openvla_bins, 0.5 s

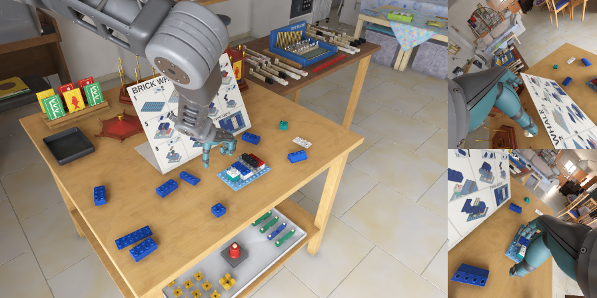R -19 26 1020, -1 78 63, 73 -42 54, 80, tips 15 -1 124, 24 94 126, 7 95 125, -10 40 66. L -151 -354 1034, 0 78 62, -76 40 -51, 96, tips 15 12 123, 21 -106 124, 4 -106 125, -13 -107 122. Base. Camera 747, 0 -78 -62

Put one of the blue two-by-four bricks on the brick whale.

67 147 117 128 120 123 213 128 128 128 128 128 128 128 128 128 128 128 128 128 128 128 128 128 128 255 128 128 128 128 128 128 128 128 128 128 128 128 128 128 128
